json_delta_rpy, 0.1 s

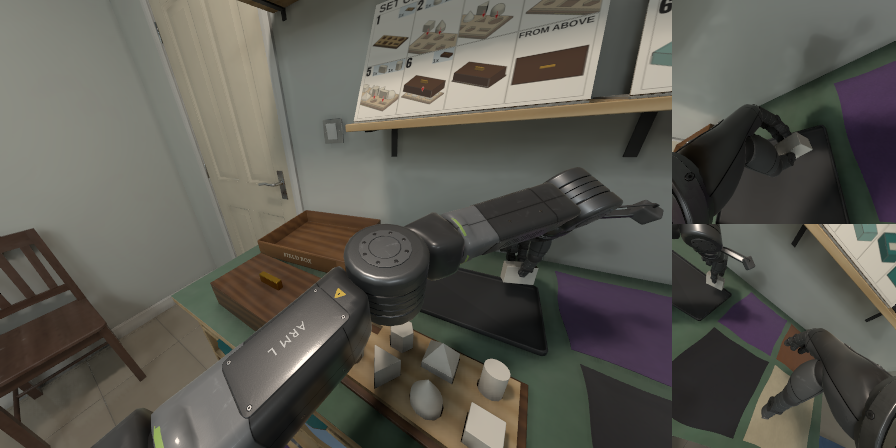R 441 -321 284, 0 0 -100, 100 0 0, 96, tips 15 -12 123, 21 106 124, 4 106 125, -13 107 122, -28 104 102. L 711 -32 93, 0 1 -100, -95 -31 -1, 17, tips 15 -30 124, 24 -62 125, 7 -62 125, -10 -42 56, -22 -41 51. Base. Head 34 17. Camera 163 50 429, 72 54 -43, 56 -82 -10

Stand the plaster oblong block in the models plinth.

{"left": {"position": {"x": -5.0, "y": 5.0, "z": 6.7}, "rotation": {"roll": 0.0, "pitch": 0.0, "yaw": -1.2}, "grip": 0.02}}
